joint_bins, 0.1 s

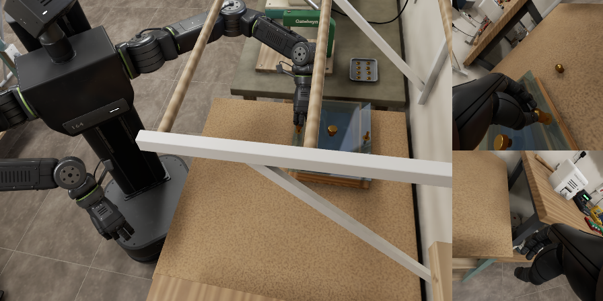R joints 120 29 -121 119 -114 55 -94, 490 -43 148, 0 1 -100, 97 26 0, 20, tips 13 23 105, 20 56 105, 6 55 105, -8 34 55, -18 33 50. L joints 106 101 -107 87 117 -64 -56, 393 545 108, 1 1 -100, -81 58 -1, 4, tips 12 -30 104, 20 -48 105, 5 -47 103, -8 -34 56, -18 -33 50. Torso joints 591. Base. Camera 980 108 937, -58 18 -79, 45 89 -12

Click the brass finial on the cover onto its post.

128 128 128 128 128 128 128 65 128 128 128 128 128 128 128 128 128 128 128 128 128 128 128 128 128 131 129 126 126 133 66 128 134 128 128 123 128 128 122 128 128 128 128 128 128 128 128 128 128 128
